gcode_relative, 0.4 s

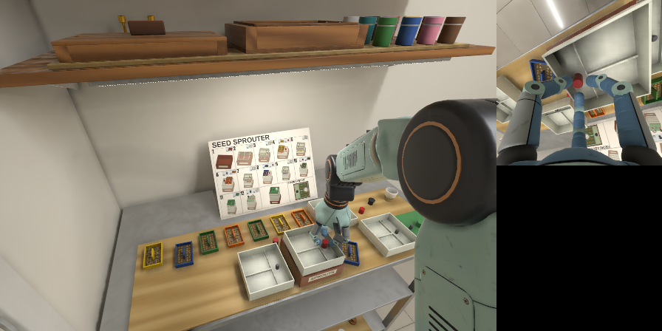R 418 -157 103, 1 -2 -100, 81 59 -1, 25, tips 0 -21 147, 18 10 147, -18 10 147. Base. Head -16 34. Camera 60 186 662, 80 -23 -56, -28 -96 0

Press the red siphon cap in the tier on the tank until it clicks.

G91 G1 X-0.2 Y-0.8 Z3.1 A0.0 B0.0 C0.0 S25.6
